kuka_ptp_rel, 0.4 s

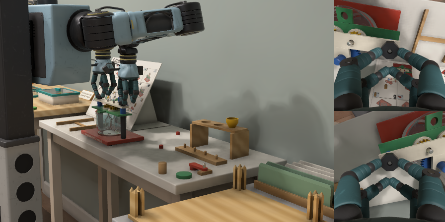R joints 99 23 -103 116 -87 77 -152, 353 -14 154, 0 2 -100, 44 90 2, 23, tips 19 -19 130, 19 21 131, -19 6 126, -19 -5 126. L joints 112 52 -119 122 -83 72 152, 395 179 156, -1 -2 -100, 7 100 -2, 23, tips 18 20 130, 19 -19 131, -19 -5 125, -19 5 125. Torso joints 717. Base. Camera -755 -1329 430, 69 70 -18, 71 -70 0

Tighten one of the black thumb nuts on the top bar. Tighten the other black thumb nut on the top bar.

R: PTP_REL {A1 0.44, A2 1.27, A3 -0.40, A4 2.41, A5 -0.95, A6 -0.32, A7 24.72}
R: GRIP(7.7)
R: SET_thumb({thumb_x 0.0, thumb_y 1.6, thumb_z -0.6})
R: SET_index({index_x 0.0, index_y -3.1, index_z -1.5})
R: SET_middle({middle_x 0.0, middle_y -0.7, middle_z 1.4})
R: SET_ring({ring_x 0.0, ring_y 0.9, ring_z 0.8})
L: PTP_REL {A1 -1.12, A2 -1.35, A3 1.42, A4 0.06, A5 -0.13, A6 0.81, A7 -21.81}
L: GRIP(8.0)
L: SET_thumb({thumb_x 0.0, thumb_y -2.1, thumb_z -0.4})
L: SET_index({index_x 0.0, index_y 1.9, index_z -0.9})
L: SET_middle({middle_x 0.0, middle_y 0.3, middle_z 1.0})
L: SET_ring({ring_x 0.0, ring_y -0.5, ring_z 0.6})
